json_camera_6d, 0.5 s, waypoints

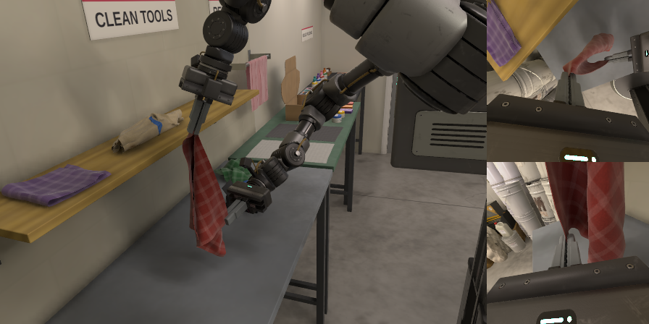R -40 142 902, -58 53 -62, -79 -18 59, 2. L -108 -74 786, -35 91 24, 89 23 40, 2. Base. Camera 637, -8 -92 -38
{"right": {"position": [-0.040, 0.142, 0.902], "rotation": [-0.202, -0.830, -0.520, -0.787, -0.178, 0.591], "gripper": 0.002}, "left": {"position": [-0.108, -0.074, 0.786], "rotation": [-0.308, -0.348, 0.886, 0.886, 0.234, 0.400], "gripper": 0.002}, "base": [0.000, 0.000, 0.000]}

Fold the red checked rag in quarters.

{"right": {"position": [-0.034, 0.132, 0.907], "rotation": [-0.231, -0.801, -0.552, -0.783, -0.183, 0.594], "gripper": 0.000}, "left": {"position": [-0.109, -0.073, 0.785], "rotation": [-0.395, -0.373, 0.840, 0.859, 0.173, 0.481], "gripper": 0.000}, "base": [0.000, 0.000, -0.001]}
